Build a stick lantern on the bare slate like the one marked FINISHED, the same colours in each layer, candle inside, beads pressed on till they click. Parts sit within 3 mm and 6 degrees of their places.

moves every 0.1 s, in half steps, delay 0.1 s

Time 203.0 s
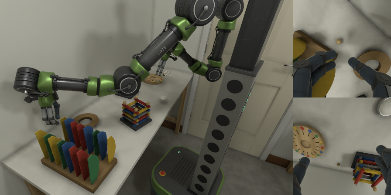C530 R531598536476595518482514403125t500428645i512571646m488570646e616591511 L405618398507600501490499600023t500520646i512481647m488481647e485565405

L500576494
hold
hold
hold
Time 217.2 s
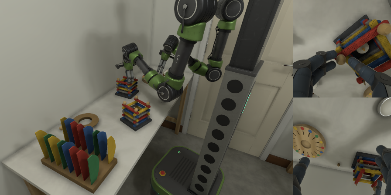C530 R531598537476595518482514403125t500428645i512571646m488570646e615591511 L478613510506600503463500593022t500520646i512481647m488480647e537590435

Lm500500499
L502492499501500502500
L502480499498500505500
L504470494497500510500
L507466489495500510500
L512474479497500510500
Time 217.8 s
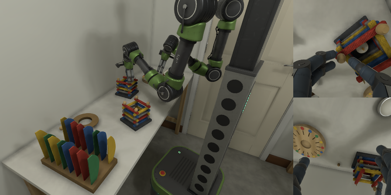C530 R531598537476595518482514403125t500428645i512571646m488570646e615591511 L478611509504600502463500593022t500520646i512481647m488481646e537590435

L515486469
L513496470
L507502478
L504508488
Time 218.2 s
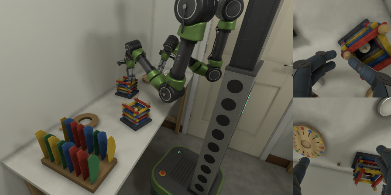C530 R531598537476595518482514403125t500428645i512571646m488570646e615591511 L479608506500600501463500593022t500520646i512481647m488481646e539591433

L504512494
L503514497
L504516494
L504522492
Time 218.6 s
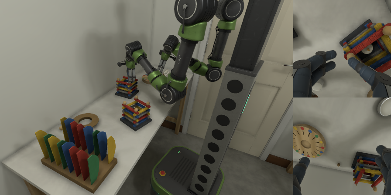C530 R531598537476595518482514403125t500428645i512571646m488570646e615591511 L480609504500600501463499593022t500520645i512481647m488481646e540591431

L506528492
L504528492
L504526494
L503516497t500506503
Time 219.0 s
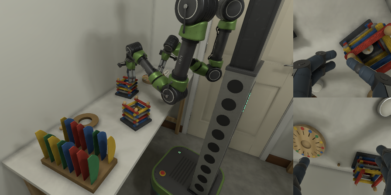C530 R531598536476595518482514403125t500428645i512571646m488570646e615591511 L480610504499600502463498593017t500515643i512481647m488481646e541591430

L501500502t500509504
L498482507t500510504
L499472509t500511503
L496474518t500511503
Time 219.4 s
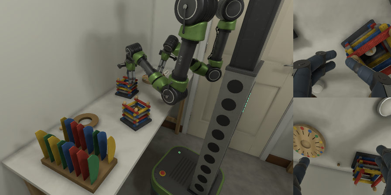C530 R531598536476595518482514403125t500428645i512571646m488570646e615591511 L480611503500600501463499593017t500515645i512481647m488481646e541591430

L489484536t500510502
L487500541
L489516529t500499499
L496526514t500495499
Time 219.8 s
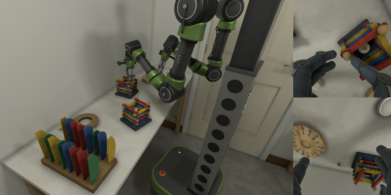C530 R531598537476595518482514403125t500428645i512571646m488570646e615591511 L478609508500600500463500593029t500526647i512481647m488481646e537590435

L501530504t500494499
L502526499t500496499
hold
hold
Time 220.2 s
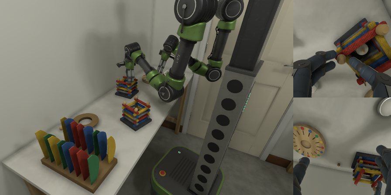C530 R531598537476595518482514403125t500428645i512571646m488570646e615591511 L478613509500600500463500593023t500521646i512481647m488481646e538590434

hold
Lt500495500i500505500m500505500
hold
Lt500495500i500505500
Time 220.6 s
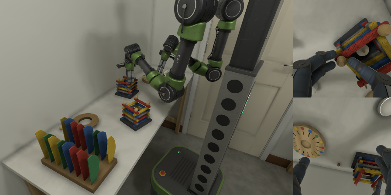C530 R531598537476595518482514403125t500428645i512571646m488570646e615591511 L478614510500600500463500593020t500519645i512482647m488481646e538590434

Lt500495500i500506500m500505500
Lt500499500i500506500m500505500
Lt500501500i500506500m500502500
Lt500498500i500501500
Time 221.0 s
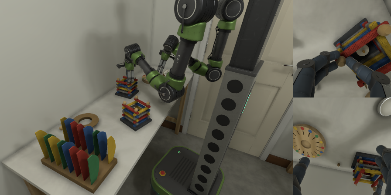C530 R531598537476595518482514403125t500428645i512571646m488570646e615591511 L478614510500600500463500593010t500515646i512489647m488486647e538590434

Lt500497499i500500499
L502498499
L502494499
L502492499
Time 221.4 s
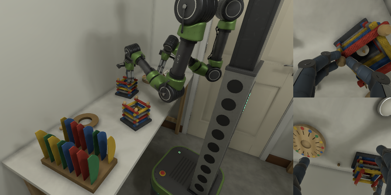C530 R531598537476595518482514403125t500428645i512571646m488570646e615591511 L478614509500600500463500593010t500515646i512489647m488486647e538590434

L502490499
L502490499
hold
hold
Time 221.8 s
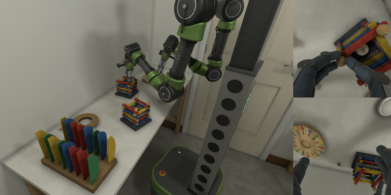C530 R531598537476595518482514403125t500428645i512571646m488570646e615591511 L478613509500600500463500593010t500514646i512489647m488486647e538590434

hold
hold
L502492499t500497499i500502500m500503499
L502484499m500504499
L502480499i500502499
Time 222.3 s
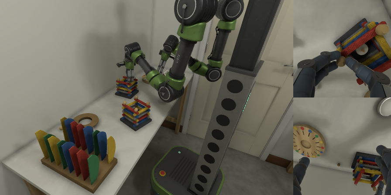C530 R531598537476595518482514403125t500428645i512571646m488570646e615591511 L478612510500600500463500593009t500514645i512489647m488486647e538590434

L504480499t500497499
L516486497
L528490495
L527496493
